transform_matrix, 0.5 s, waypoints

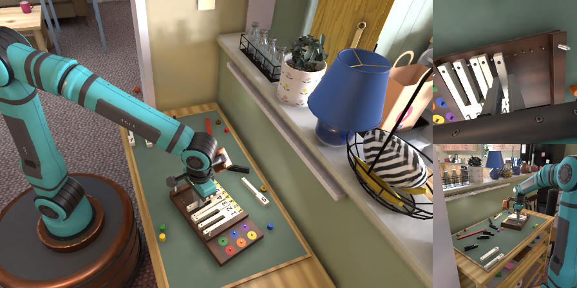R 614 42 70, 0 1 -100, -81 58 0, 11. Camera 805 -502 863, -19 70 -68, 95 31 5
matrix: -0.581 -0.814 0.001 0.614 -0.814 0.581 0.008 0.042 -0.008 0.004 -1.000 0.070; gripper: 0.011

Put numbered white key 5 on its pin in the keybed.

matrix: -0.589 -0.808 -0.004 0.615 -0.808 0.589 0.004 0.040 -0.001 0.005 -1.000 0.055; gripper: 0.008
